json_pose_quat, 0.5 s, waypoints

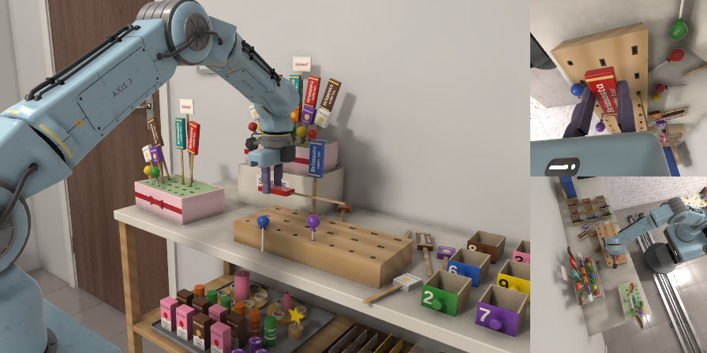R 704 48 117, -1 -2 -100, 100 0 -1, 31. Base. Camera -96 -557 391, 76 60 -25, 62 -78 1
{"arm": {"position": [0.704, 0.048, 0.117], "rotation": [0.005, 0.705, 0.709, -0.011], "gripper": 0.031}, "base": [0.000, 0.000, 0.000]}

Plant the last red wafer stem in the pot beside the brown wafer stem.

{"arm": {"position": [0.675, 0.093, 0.196], "rotation": [0.109, 0.528, 0.818, -0.199], "gripper": 0.025}}
